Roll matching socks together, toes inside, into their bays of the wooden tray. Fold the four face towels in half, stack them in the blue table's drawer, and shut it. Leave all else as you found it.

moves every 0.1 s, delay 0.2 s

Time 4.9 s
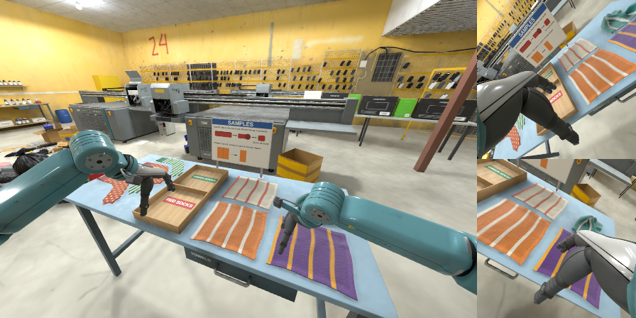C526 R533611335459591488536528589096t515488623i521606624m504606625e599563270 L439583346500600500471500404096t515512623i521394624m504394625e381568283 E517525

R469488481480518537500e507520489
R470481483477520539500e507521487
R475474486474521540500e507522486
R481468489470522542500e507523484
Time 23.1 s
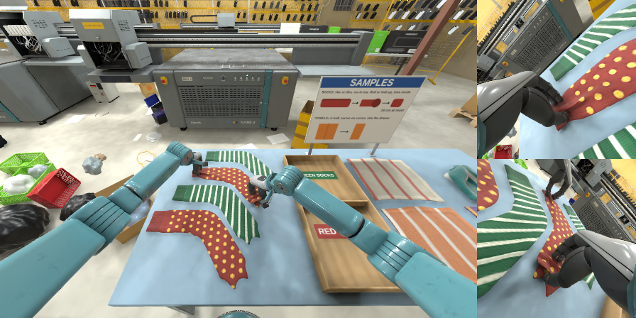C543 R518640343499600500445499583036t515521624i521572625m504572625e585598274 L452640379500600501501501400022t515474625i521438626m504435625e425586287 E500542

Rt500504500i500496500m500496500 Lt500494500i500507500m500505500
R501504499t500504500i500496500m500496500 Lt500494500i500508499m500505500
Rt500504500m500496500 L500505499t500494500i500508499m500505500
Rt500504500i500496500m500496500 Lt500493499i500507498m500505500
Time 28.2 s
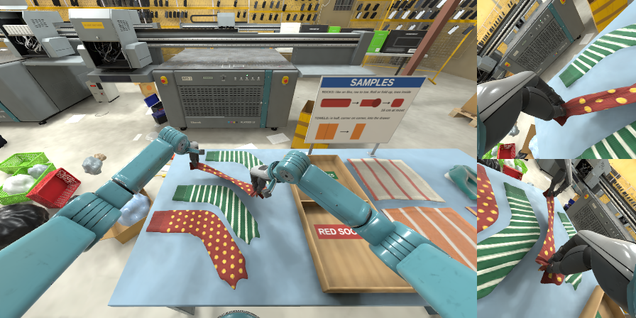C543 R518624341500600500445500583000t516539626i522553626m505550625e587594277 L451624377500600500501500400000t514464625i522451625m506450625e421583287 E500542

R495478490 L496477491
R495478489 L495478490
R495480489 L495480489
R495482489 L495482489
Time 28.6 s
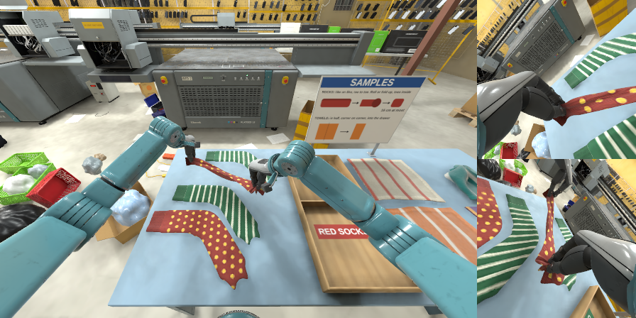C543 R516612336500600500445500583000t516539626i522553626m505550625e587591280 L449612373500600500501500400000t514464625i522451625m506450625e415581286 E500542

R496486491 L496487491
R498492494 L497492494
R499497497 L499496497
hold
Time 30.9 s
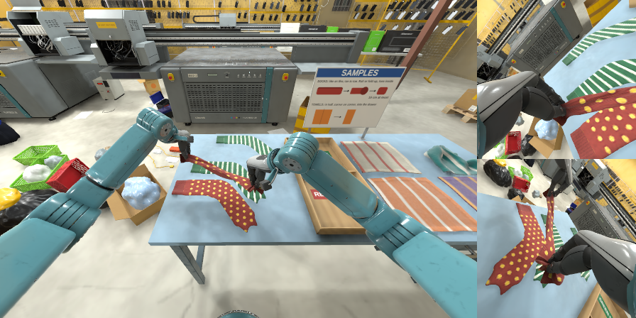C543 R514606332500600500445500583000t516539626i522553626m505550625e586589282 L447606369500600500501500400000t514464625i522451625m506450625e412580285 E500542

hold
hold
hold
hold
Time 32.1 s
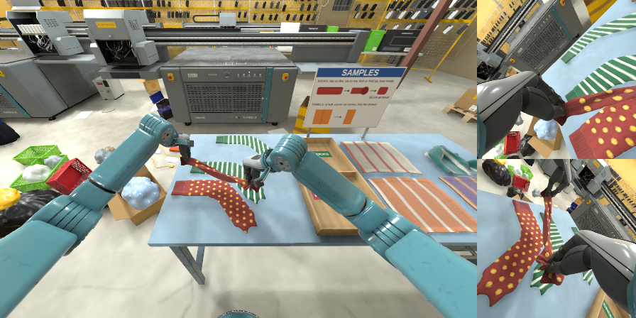C543 R510612340500600499445501583000t516539626i522553626m505550625e581590283 L446612370500600499501499400000t514464625i522451625m506450625e412582284 E500542

R496507508 L499507502
L499503501
R499501501
L500500500
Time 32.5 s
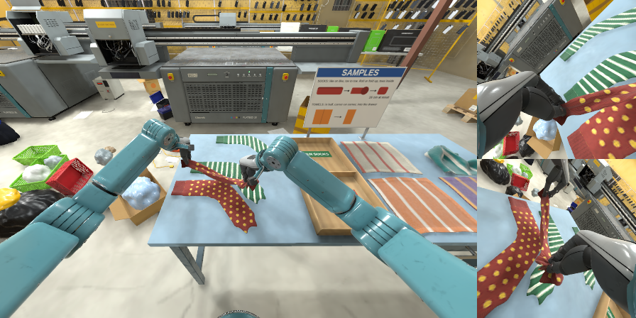C543 R508616343500600500445500583000t516539626i522553626m505550625e578590284 L445616371500600500501500400000t514464625i522451625m506450625e413583284 E500542

hold
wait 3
R501502503 L500502504
R502504507 L501504508
R503507511 L501508511
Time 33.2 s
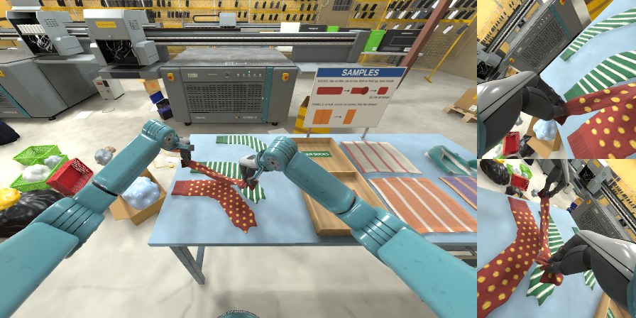C543 R508616343500600500445500583000t516539626i522553626m505550625e578590284 L445616371500600500501500400000t514464625i522451625m506450625e413583284 E500542

R503510512 L501510513501500500500
R502514509 L501513510
R500516504 L500516506
R499517498 L499517499
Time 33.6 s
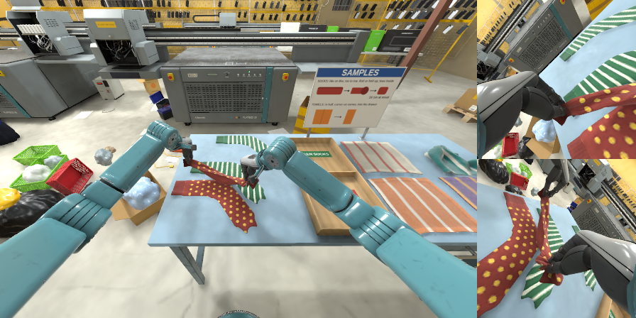C543 R509619348500600500445500583000t516539626i522553626m505550625e578590284 L446619376500600500501500400000t514464625i522451625m506450625e416582286 E500542

R497516494 L497517494
R496516491 L495515491
R495514490 L495514490
R495513488500500501500 L495513488
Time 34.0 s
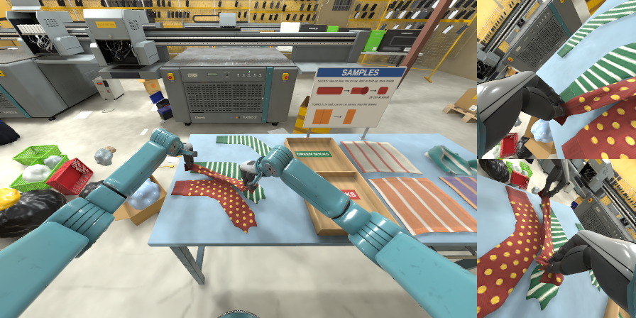C543 R509627347500600500445500583000t516539626i522553626m505550625e577593282 L445627375500600500501500400000t514464625i522451625m506450625e417585285 E500542

R494512487 L494512487
R494510486 L494510486
R493509485 L493509486
R493509485 L493509485
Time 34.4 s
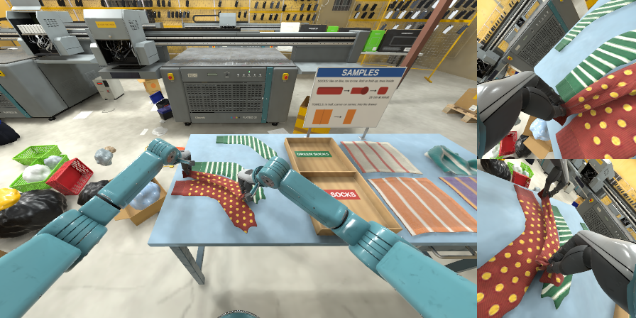C543 R506633341499600500445500583000t516539626i522553626m505550625e577597278 L442633369500600501501501400000t514464625i522451625m506450625e412590279 E500542

R493508485 L493508485
R493507485 L493508484
R493506485 L493507484
R493506485 L494506485
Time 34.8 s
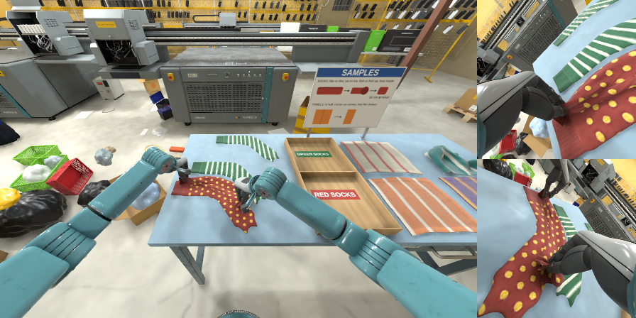C543 R503636335499600500445500583000t516539626i522553626m505550625e577600275 L440636364500600501501501400000t514464625i522451625m506450625e409592274 E500542

R494505486 L494505487
R495503489 L495504490
R497502493 L496502493e493499495
Le495498498
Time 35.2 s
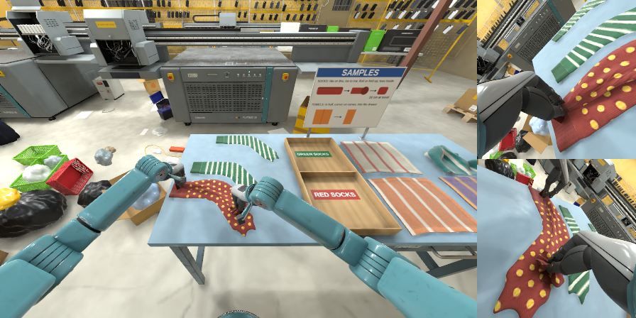C543 R501638329499600500445500583000t516539626i522553626m505550625e576602272 L437638357500600501501501400000t514464625i522451625m506450625e404594269 E500542

R500501499
hold
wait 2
R499498499 L499499499
R497497498500500499500 L499497498
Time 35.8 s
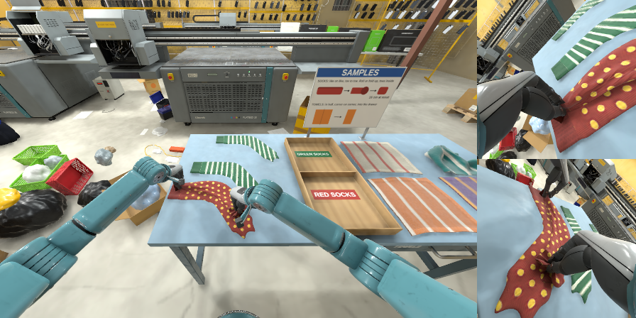C543 R500638328499600500445500583000t516539626i522553626m505550625e576603271 L437638356500600500501500400000t514464625i522451625m506450625e402594267 E500542

R495496495 L497496497499499500500
R494497494 L497497496
R495500494 L498500496
R496504494 L498504497
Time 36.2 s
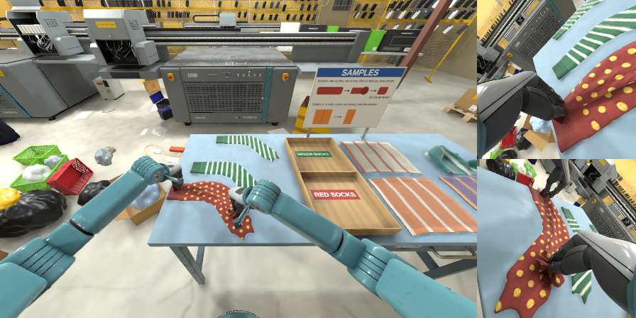C543 R499637326500600500445500583000t516539626i522553626m505550625e575603272 L436637355500600500502500400000t514464625i522451625m506450625e401594267 E500542

R497505496 L498504498
R498504498 L499503499
L500502500
hold
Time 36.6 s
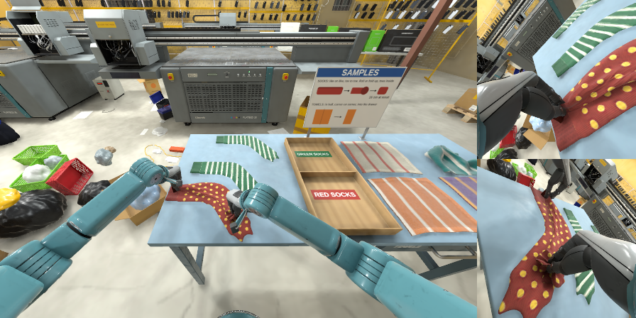C543 R497638324500600500445500583000t516539626i522553626m505550625e574604271 L435638354500600500502500400000t514464625i522451625m506450625e400594266 E500542

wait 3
R501500499t503535484i497478490m500493495 Lt505466484i497519490m499507495
R501500498t500509495i499499498m499510499 L500500499501501500500t502488494i499497499m498492499
R502501497t499480499i499523500m499526501 L500500498t501512499i500477502m499481501
R502501497t500471499i500529500m500530501 Lt501521500i500476501m500478501
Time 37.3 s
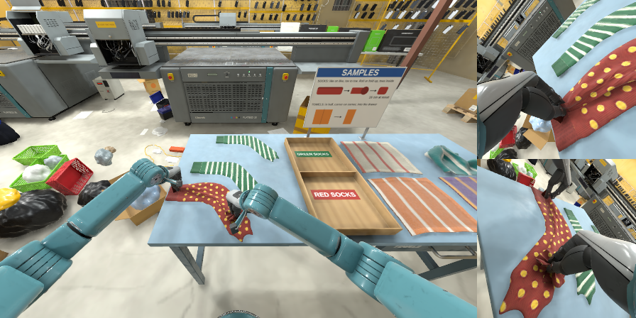C543 R497638324500600500445500583000t516539626i522553626m505550625e574604270 L435639354500600500502500400000t514464625i522451625m505450625e400594266 E500542

R502500497t500465498i499527498m501525500 L500500499t501527501i499478499m500482501
R502500498t500481499i500517498m501513499 L500500498t500515500i499488498m500488500
R502500497t500494499i500506498 Lt500505500i500495499
R502500497i500501500 L500500499t500499500
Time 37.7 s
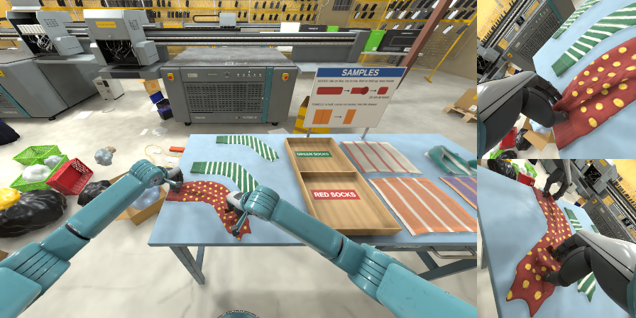C543 R498639323500600500445500583047t515516625i521579627m504578626e575605269 L435639353500600500501500400036t515479625i521428626m504428625e400594265 E500542

R502500497 L500500499
R501501497 L500500498
R501501497 L500501498
R502501497
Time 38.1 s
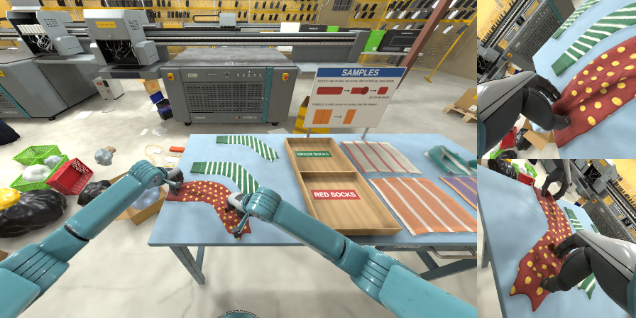C543 R499639321500600500445500583059t515510624i521584625m505584625e576605268 L435639353500600500501500400046t515484624i521423625m504422625e399594264 E500542

R502501498 L500501499
R502501498
R502501497 L500501499
R502502497 L501501498
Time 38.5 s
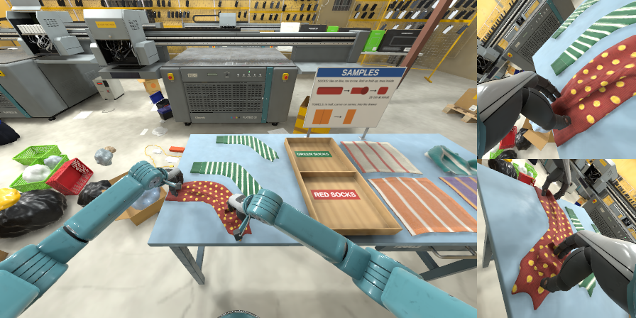C543 R499639320500600500445500583059t515510624i521584625m505584625e577605268 L435639352500600500501500400046t516484624i521423625m504422625e399594264 E500542

R502501497
R502501497 L500501499
R502501497i500499500
R502501497m499499500 L500502500
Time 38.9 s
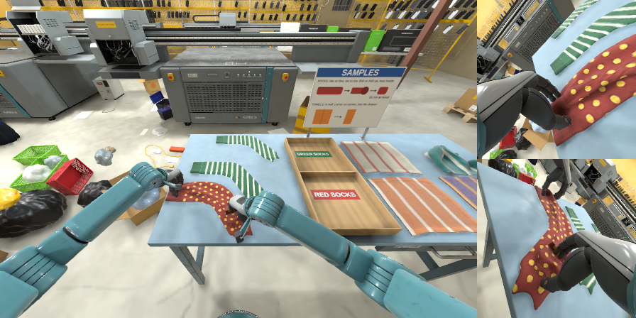C543 R500639319500600500445500583059t515510624i521584625m505584625e578606267 L435639351500600501501501400046t516484624i521423625m504422625e399595263 E500542

hold
R501501499m499499501 L500501500
hold
hold
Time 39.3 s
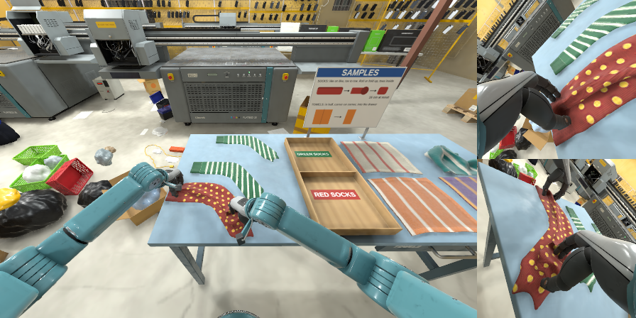C543 R501639318500600500445500583059t515510624i521584625m504584625e579606266 L435640351500600501501501400046t516484624i521423625m504422625e399595263 E500542

Lt499500500m500501500
Rt500498500i500502500m500502500
R500500500t500492500i500508500m500508500
R500498500t500490500i501512500m500512500 Li499500500
R500495500i501512500m500512500
R500494500500501500500i500506500m501509499
R500494499500503500500i500499500m501501499
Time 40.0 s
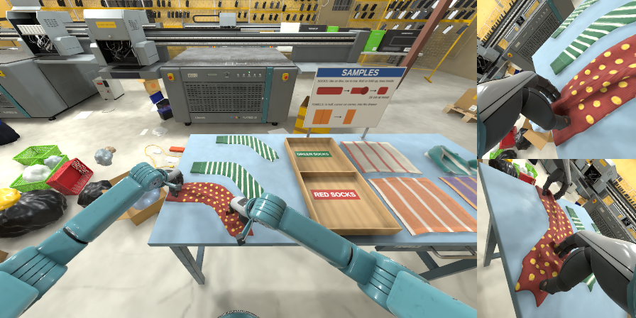C543 R501639318500600500445500583071t515504624i521590625m504590626e579606266 L435640351500600501501501400046t515484624i521423625m504423625e399595263 E500542

R500495498500504500500m500497500
R499499497500504500500
R499502497500503500500 Li501500500
R499504498
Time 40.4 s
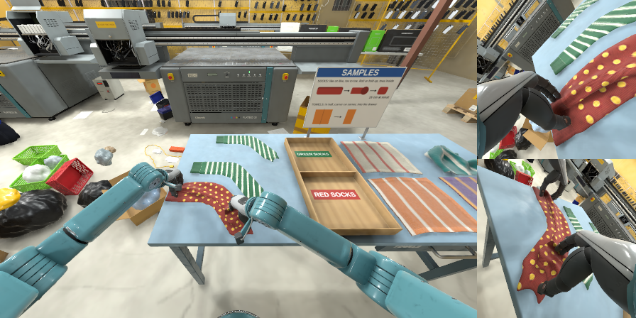C543 R501637317500600500448500586080t515500624i522594625m504595625e578606266 L435640351500600501501501400046t515484624i520423625m504423625e399595263 E500542

R499505500
R500505500 Lm499500500
R500504500
hold
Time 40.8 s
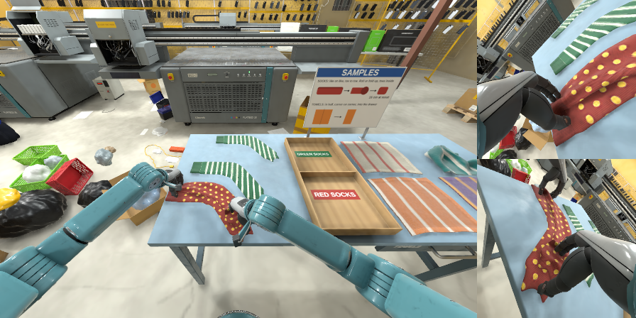C543 R501638316500600500450500587079t515500624i522594625m504594625e578607265 L435640351500600501501501400046t515484624i521423625m504423625e399595263 E500542

Lm500499500
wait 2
R500501500
R500502500m500499500 Lt501500500
R500502500 Lm501500500
R500502500
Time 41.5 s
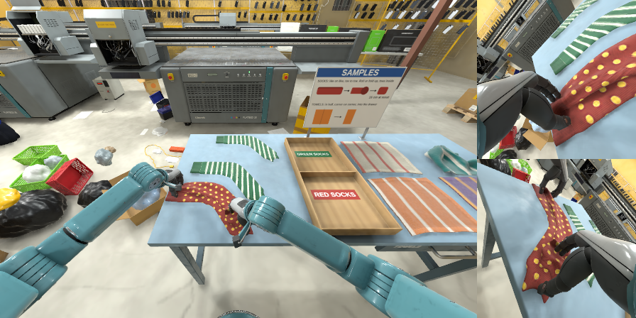C543 R501639316500600500450500586079t515500624i522594625m504594625e578607265 L435640351500600501501501400046t515484624i521423625m504423625e399595263 E500542

R500503500
Ri499499500 Li499500500
Rm501500500
hold
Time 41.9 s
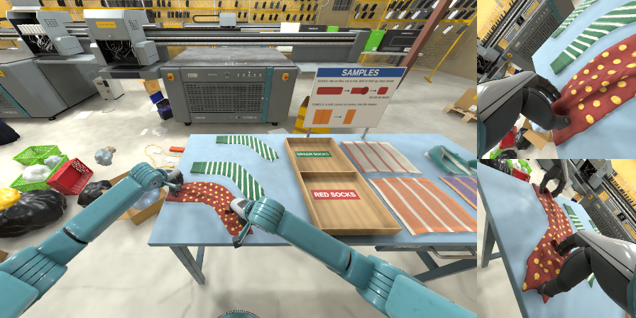C543 R501640317500600501450499586078t515500624i522594625m504593625e578607265 L435640351500600501501501400046t515484624i521423625m505423625e399595263 E500542

Lm500499501
Lt499500500
hold
R500502500t500506500i500495500m500495500 Li501500500m499500500
R499502501
R499502502t500506500i500495500m500495500
R499502502t500506500i500494500m500495500
R499502502t500506500i500494500m500495500
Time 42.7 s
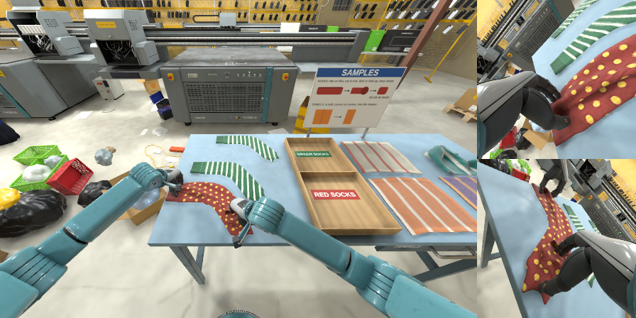C543 R501640317500600501450499587072t515504624i521590625m504591625e578607265 L435640351500600501501501400046t515484624i521423625m504423625e399595263 E500542

R499502503t500506500i500494500m500495500 Lt501500500
R499502503t500505500i500494500m500495500
R499502502t500504500i500494500m500495501
R499502502t500504500i500495500m500495501 Lm500499500
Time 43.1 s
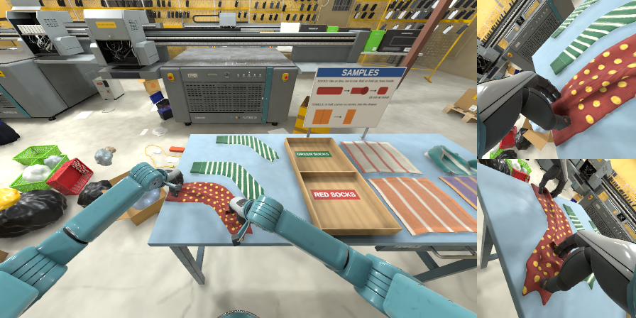C543 R500640318500600501450499586059t515511624i521585625m504585624e577607265 L435640351500600501501501400046t515484624i521423625m504423625e399595263 E500542

R499502502t500504500i500495500 Li499500500
R499503503t500504500i500495500m500495500
R499503503t500504500i500495500m500495500 Lm501500500
R499503502i500495500m500495500
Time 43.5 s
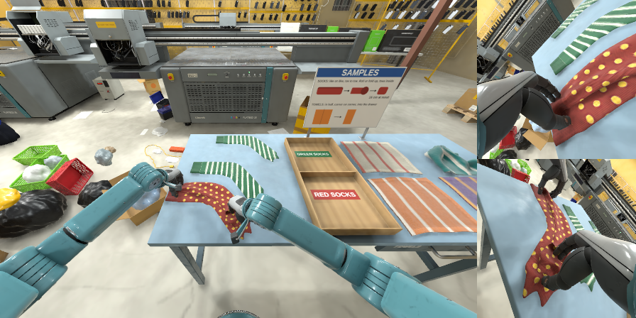C543 R499640319500600501450499586050t516515624i521580625m504580625e576607266 L435640351500600501501501400046t515484624i521423625m504422625e399595263 E500542

R499503502t500504500i500496500m500496500 Lt500501500
R499503502i500496500m500496500
R499503502t500504500i500496500m500496500 Li501500500
R499503502i500496500m500496500
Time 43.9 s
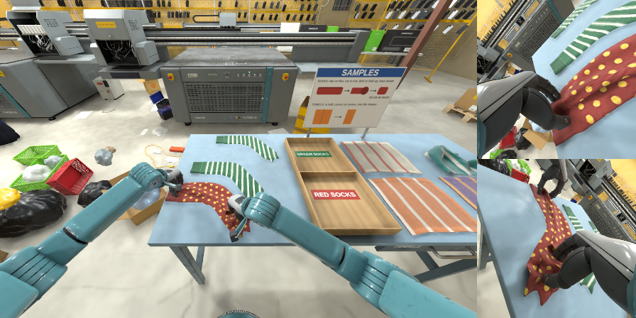C543 R499640320500600501450499586042t515518624i521575625m504575625e575607267 L435640351500600501501501400046t515484624i520423625m505422625e399595263 E500542

R499503502t500504500i500496500m500496500
R499503503i500496500
R499504503t500504500i500496500m500497501 Lm499500500
R499504502499501500500t500504500m500497501 Lt499500500m499500501
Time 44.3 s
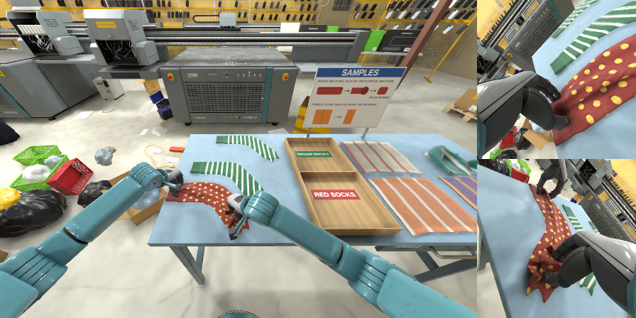C543 R498640321500600501450499586034t516522624i521571625m504570624e574606267 L435640351500600501501501400046t515484624i521423625m505423625e399595263 E500542

R500503502i500497501m500497501
R500503502t500504500i500497501m500496501
R499504503t499504500i500497500m500496500
R499504503t499504500i500495500m500496500
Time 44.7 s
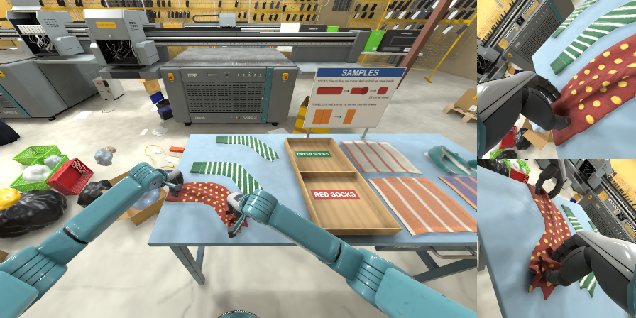C543 R497640323499600501450499587024t516526624i521566625m504565625e573606268 L435640351500600501501501400046t515484624i521423625m504423626e399595263 E500542

R499503502t500504500i500496500m500496500 Lt501500500
R499503502t500504500m500496501
R500503502t500505500i500496500m500496501
R500504501t500505500i501496500m500496500 Lm500499500
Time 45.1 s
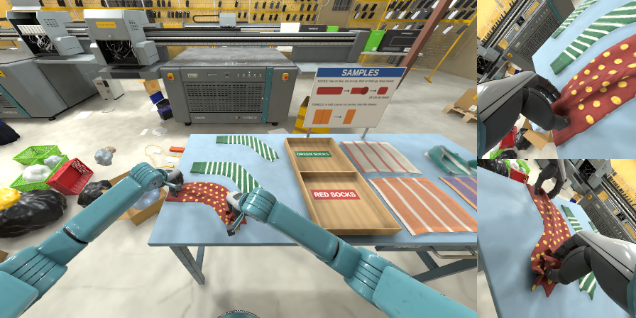C543 R497640324499600501450499587016t515530624i521561625m504561625e572606269 L435640351500600501501501400046t515484624i521423625m504423626e399595263 E500542

Rt500505500i501496500m500495500
R501503500t500506500i500496500m500495500 Lm500499499
Rt500506499i500496500
Rt500508499i500495500m500495500
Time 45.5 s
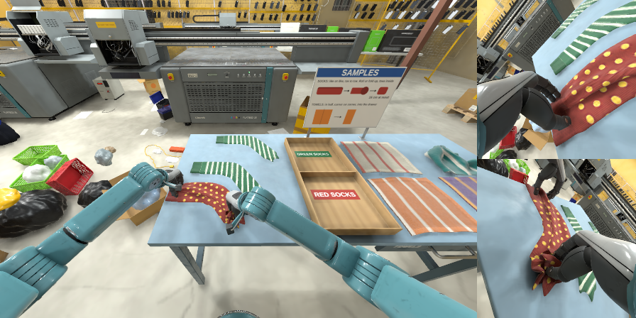C543 R496640324499600501450499587008t515533625i521557625m504556625e572606269 L435640351500600501501501400046t515484624i521423625m504423626e399595263 E500542

Rt500503499i500494500m500499500
Ri500494499
Ri500493498 Lt499500500
Rt501518495i499490496m500494498 Li499500500m501500501
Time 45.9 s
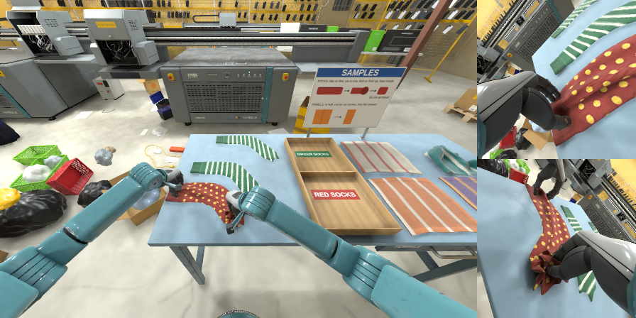C543 R496639324500600501450499587004t516534625i522553626m504554626e572606269 L435640351500600500501500400046t515484624i521423625m504422625e399595263 E500542

R501504499t503531488i498483492m500490495
Rt504540480i497477487m501486493 Lm501501501
Ri498476487
Ri500475487 Lt500499500m500501500
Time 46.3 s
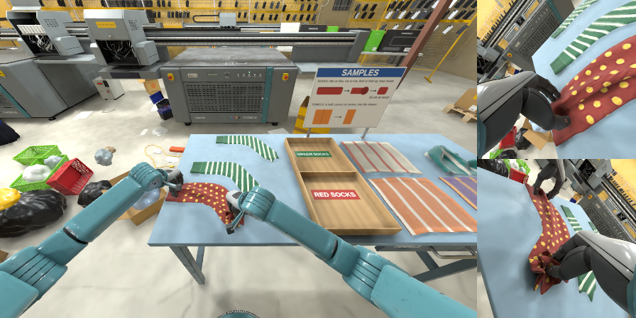C543 R496639324500600500450499587002t515536625i519552626m504552625e572606269 L435640351500600501501501400046t515484624i521423625m505422625e399595263 E500542

hold
Li501500500m499500500
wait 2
Lt501500500
R500500500 Lm500499500
R499496500
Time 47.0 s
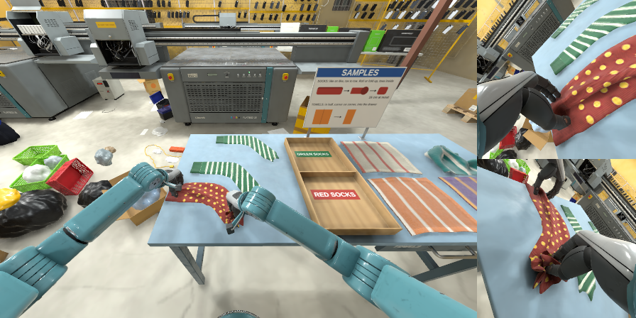C543 R497639324500600500451499587001t516536625i521552626m508552626e572606269 L435640351500600501501501400045t515483624i521423625m504423625e399595263 E500542

R498490501499499500500
R498485503
R498484504500499499500
R496484505 Lt500501500
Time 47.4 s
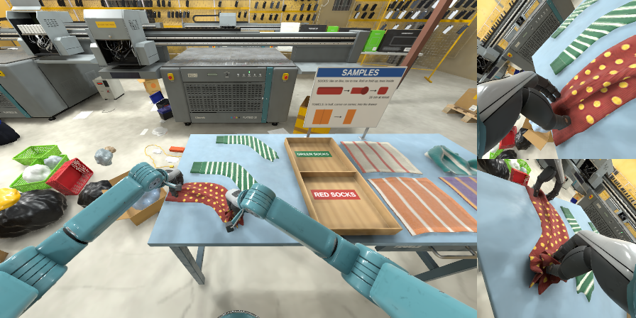C543 R496637324500600499450501587001t516536625i522552626m509552626e572605270 L435640351500600501501501400045t515483624i521423625m504423625e399595263 E500542

R495485507500498500500
R494487509
R493490510500498500500 Lt499500500
R492491512500498500500
